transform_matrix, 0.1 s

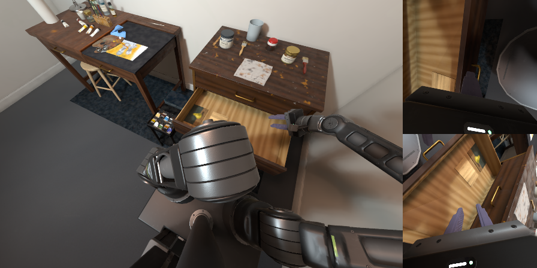R 526 -133 838, 37 53 -76, 44 62 64, 35. L 340 5 697, 41 -3 -91, -91 8 -41, 0. Camera 28 27 1418, 41 21 -89, 45 -89 0
right matrix: -0.818 0.441 0.369 0.526 0.575 0.625 0.528 -0.133 0.002 0.644 -0.765 0.838; gripper: 0.035
left matrix: -0.088 -0.909 0.407 0.340 -0.996 0.081 -0.034 0.005 -0.003 -0.409 -0.913 0.697; gripper: 0.000

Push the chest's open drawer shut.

right matrix: -0.818 0.442 0.369 0.526 0.576 0.625 0.527 -0.133 0.002 0.644 -0.765 0.838
left matrix: -0.082 -0.911 0.405 0.335 -0.997 0.075 -0.033 0.005 0.000 -0.406 -0.914 0.659
